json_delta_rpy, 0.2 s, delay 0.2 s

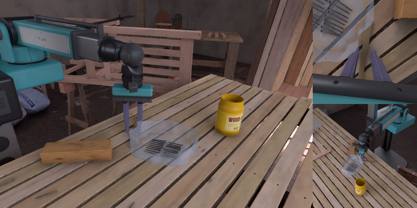R 151 -592 23, -1 1 -100, -64 77 1, 32. Camera -304 -1100 450, 68 60 -43, 67 -74 2

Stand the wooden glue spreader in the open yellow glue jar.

{"arm": {"position": {"x": -7.2, "y": -6.2, "z": -1.6}}}
